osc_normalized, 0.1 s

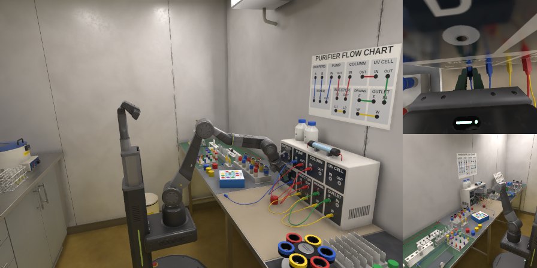R 689 -188 95, 48 -1 -88, -2 -100 0, 13. Base. Camera -111 -1290 683, 26 94 -23, 96 -28 -4

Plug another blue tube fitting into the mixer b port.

[0.016, -0.002, 0.001, 0.000, 0.000, 0.000, 1.00, 0.000, 0.000, 0.000]
